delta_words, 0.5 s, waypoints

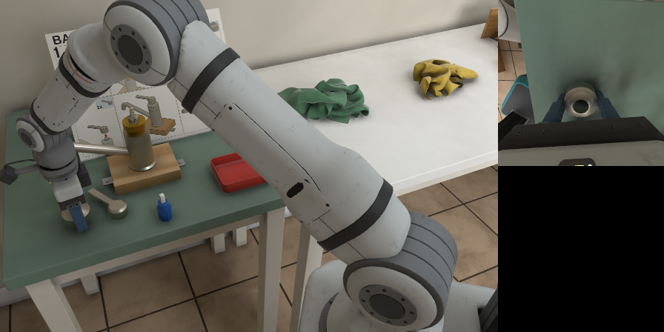R -358 669 621, 0 100 0, -49 0 87, 55. Base. Camera 687, 0 65 76, 100 0 0

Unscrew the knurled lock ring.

R right 1 down 4 near 1 tipaway 0 open 18 B500500500
